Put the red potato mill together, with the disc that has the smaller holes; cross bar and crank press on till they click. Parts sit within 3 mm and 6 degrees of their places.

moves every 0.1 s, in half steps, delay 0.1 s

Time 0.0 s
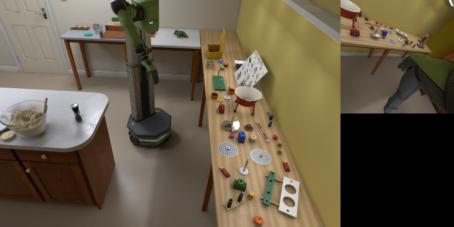C539 R470708600500600500567500426096t515488623i521606624m504606625r487607622e420595626

hold
Rm500498500
Ri498500500m500481499r500489501
Ri496500500m500456485r500458494
Ri495500500m502445462r502437467
Rm502459456r503450448
Ri498500500m502483469r502478458
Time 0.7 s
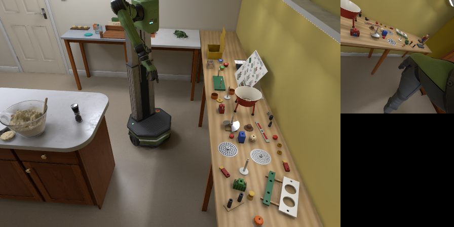C539 R470708600500600500567500426076t515488623i517605624m505552599r488550602e420595626

Rr501496480
Rm500499494r500499493
Rt500501500i500499500m500500496r500501494
R482496496497500497500t500509501i500491501r500501496
R453492491491502492500t500513501i500489501
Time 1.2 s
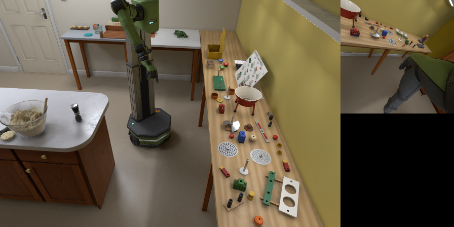C539 R469708600500600500567500426070t515489623i516604624m506543575r490540567e420595626

R432492490486504486500t500515501i500485501
R422494489481506485500t500513500i500486500
R428498489477508486500t500513500i500487500
R440504487476512488500t500503500i500498500
R450508485476516493500t501517499i501486499m500500498r500500498
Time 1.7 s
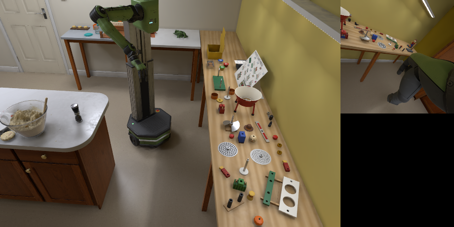C539 R453706596511598484562480424038t515510624i516582625m506544575r490540566e384610632

R457512484476520496500t500503500i500496500m500500499r500500499
R459516480475522500500t499503500i499497500r500500501
R461520477476524505500t500509499i500490499r500500501
R468524475482528510500t499500500i500501500m500500501
R477526469488530516500t500498500i500503500
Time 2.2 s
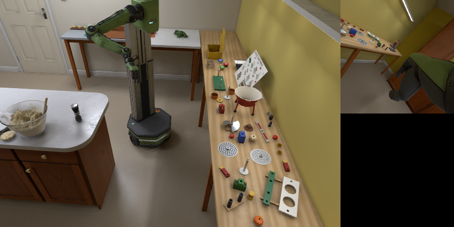C539 R441710590506592462547464419022t515521624i516571625m506544573r490540566e361647651

R485528466495530523500
R491528461503530528500t500498500
R492528459513530532500
R492526456525528538500
R492520462532522536500
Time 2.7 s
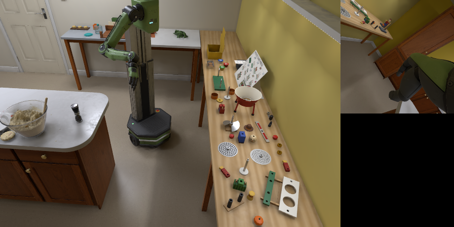C539 R436718581475591467531476408029t515516624i515577625m506544574r490540566e377684662

R495512473533514529500
R494506486523508519500
hold
R494498500503500503500
hold
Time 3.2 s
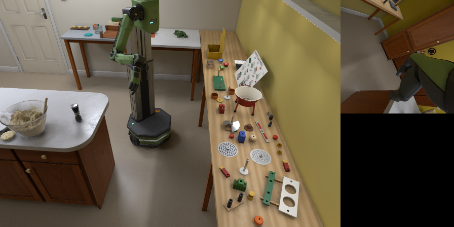C539 R435720577456589489524500403029t515517624i515577625m506544574r490540566e398692656

R500498500500500500500
hold
hold
B501500499
B506500493
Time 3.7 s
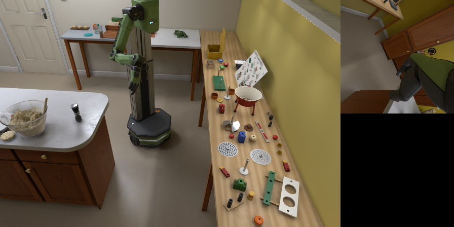C539 R435720577456589489524500403029t515517624i515577625m506544574r490540566e398692656

R500500500 B515500482
B526499469
R503504494 B536499457
B545498448
B553497439
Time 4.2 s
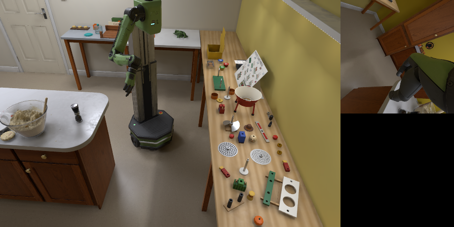C539 R426720570455589493514500401029t515517624i515577625m506544574r490540566e397692652

R498502499 B559496430
R497502501500502500500 B564496425
B567495422
B570495419
R499500497 B570495419
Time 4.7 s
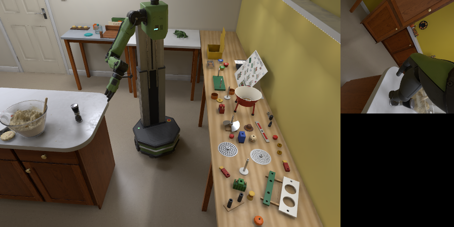C539 R398720555455589506487500401029t515517624i515577625m506544574r490540566e392692642

B568495422
B564495425
B560496431
B553496439
B545497448
